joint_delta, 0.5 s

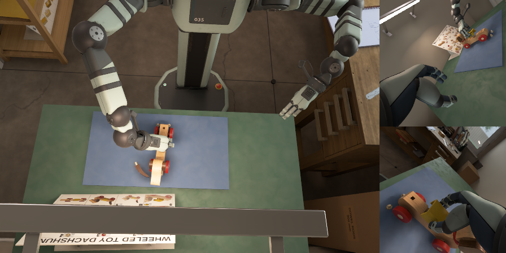R joints 109 32 42 76 20 -49 -105, 531 -163 98, -14 1 -99, 9 100 0, 39, tips 13 12 105, 20 64 105, 6 64 105, -9 36 46. L joints 145 102 43 126 46 -8 -98, 425 287 184, 24 -23 -94, -72 61 -33, 42, tips 13 -12 105, 20 -67 105, 6 -66 105, -8 -34 56. Torso joints 790. Base. Camera 793 -115 1065, -32 6 -95, -1 100 6

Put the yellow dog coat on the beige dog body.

R483483497474496479498485t501515498i499493499m499492498r500500500 L500499499499500500500499t500500500i500500500m500500500r500500500 B500500500
